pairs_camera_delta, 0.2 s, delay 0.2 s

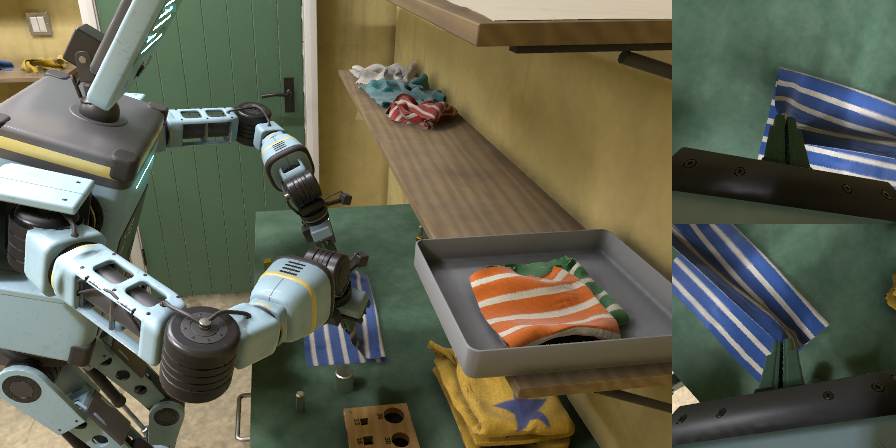R 25 207 1119, 21 61 77, 89 21 -40, 2. L -2 84 1361, 36 80 48, 14 46 -87, 2. Base. Camera 1600, 0 -88 -47

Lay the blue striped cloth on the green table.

R: position x=-38 y=+22 z=+8 rotation rx=-3.8 ry=-6.6 rz=-1.5 grip=-1 | L: position x=-37 y=+21 z=+7 rotation rx=-0.4 ry=-4.8 rz=+2.2 grip=-2
